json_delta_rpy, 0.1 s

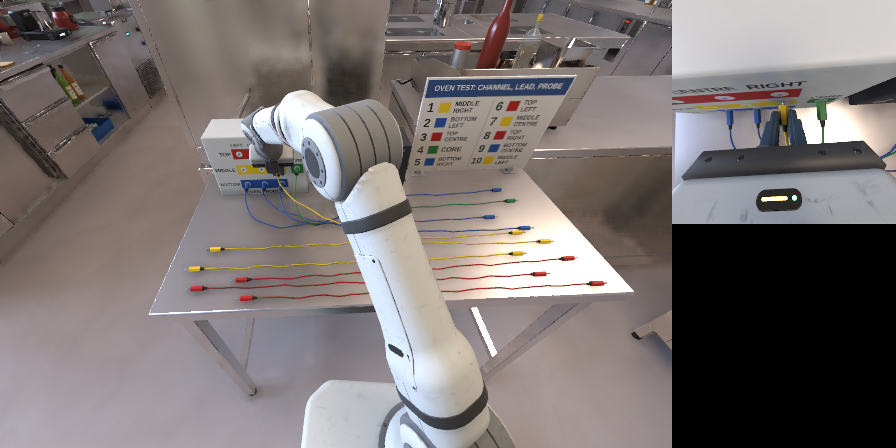R 686 366 109, 50 7 -87, 12 -99 0, 12. Base. Head 3 46. Camera 2 154 591, 70 4 -71, 5 -100 0

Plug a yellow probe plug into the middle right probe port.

{"arm": {"position": {"x": 2.4, "y": 0.3, "z": 0.1}, "grip": 0.00}}
